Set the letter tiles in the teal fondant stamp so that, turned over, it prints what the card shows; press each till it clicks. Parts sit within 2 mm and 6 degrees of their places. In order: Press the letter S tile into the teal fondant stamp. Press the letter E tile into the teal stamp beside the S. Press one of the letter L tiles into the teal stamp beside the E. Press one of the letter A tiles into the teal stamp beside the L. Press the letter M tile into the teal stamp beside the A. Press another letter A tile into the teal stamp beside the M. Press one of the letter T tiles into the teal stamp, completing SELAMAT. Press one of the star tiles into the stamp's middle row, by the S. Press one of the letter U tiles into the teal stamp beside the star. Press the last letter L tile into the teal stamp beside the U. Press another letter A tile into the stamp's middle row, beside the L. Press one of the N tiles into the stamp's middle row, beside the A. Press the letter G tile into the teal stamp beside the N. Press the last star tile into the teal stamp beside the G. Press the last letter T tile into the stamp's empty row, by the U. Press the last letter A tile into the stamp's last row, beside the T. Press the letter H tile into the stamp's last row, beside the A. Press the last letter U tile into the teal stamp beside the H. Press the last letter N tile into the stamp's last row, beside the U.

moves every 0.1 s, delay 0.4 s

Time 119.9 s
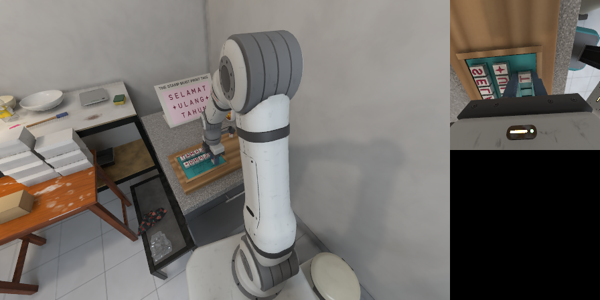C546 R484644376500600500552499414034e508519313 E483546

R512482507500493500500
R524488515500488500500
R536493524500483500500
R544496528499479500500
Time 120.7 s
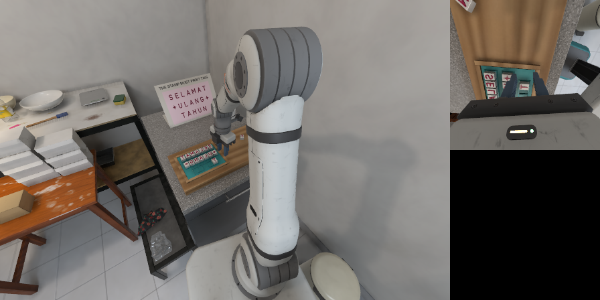C546 R496635384500600500569500427034e512518311 E483546

R546500530501477500500
R545501529501477499500
R545503530500477499500
R545504529500477499500
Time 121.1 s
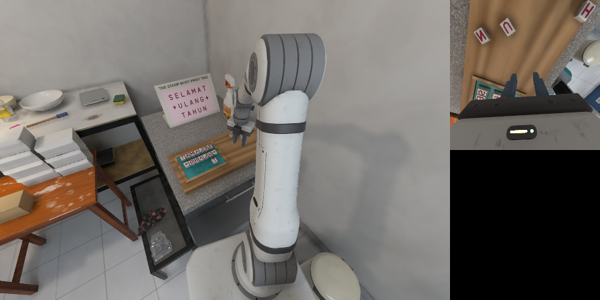C546 R516634397500600499589500455034e519521319 E483546

R543504528500478499500
R535505523500482500500
R524508516501488500500
R514509509501493499500
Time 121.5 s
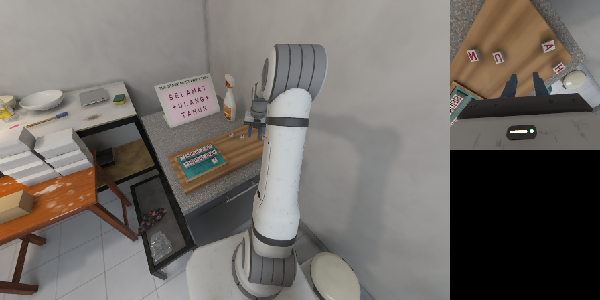C546 R535635410500600499599500488034e526526329 E483546

R505507504
R501505501
R500503499500500500500
hold
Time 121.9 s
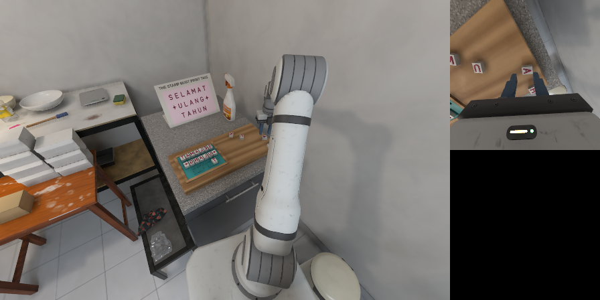C546 R549638418500600499599500511034e533533337 E483546

hold
hold
R500505500
R500511500
